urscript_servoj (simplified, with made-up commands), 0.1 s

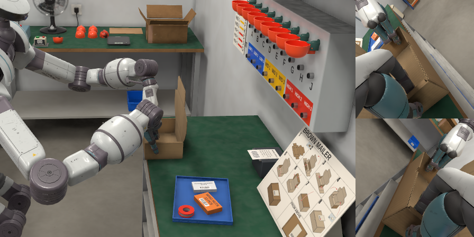R joints 77 46 -45 106 84 -66 -50, 720 -133 52, 26 7 -96, 3 100 8, 0, tips 21 39 153, 26 62 153, 8 56 79. L joints 78 36 -43 103 75 -79 -50, 735 96 54, 25 5 -97, 3 100 5, 0, tips 24 -48 151, 26 -71 153, 9 -55 79. Torso joints 383. Base. Camera 543 -1820 952, 14 90 -41, 99 -14 4
right: servoj([1.3364, 0.8092, -0.7901, 1.8497, 1.4592, -1.1573, -0.8720])
right: rq_move(255)
right: set_thumb([0.021, 0.039, 0.153])
right: set_index([0.026, 0.062, 0.153])
right: set_middle([0.008, 0.056, 0.079])
left: servoj([1.3605, 0.6337, -0.7420, 1.7900, 1.3020, -1.3864, -0.8659])
left: rq_move(255)
left: set_thumb([0.024, -0.048, 0.151])
left: set_index([0.026, -0.071, 0.153])
left: set_middle([0.009, -0.055, 0.079])
set_torso([0.383])
set_base([0.000, 0.000, 0.0000])

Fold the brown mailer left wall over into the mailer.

right: servoj([1.3373, 0.8074, -0.7908, 1.8462, 1.4613, -1.1584, -0.8768])
right: set_thumb([0.024, 0.066, 0.143])
right: set_index([0.030, 0.041, 0.142])
left: servoj([1.3068, 0.6424, -0.6993, 1.7770, 1.3565, -1.3212, -0.9164])
left: set_thumb([0.027, -0.068, 0.143])
left: set_index([0.028, -0.050, 0.144])
set_base([0.000, 0.000, -0.0001])
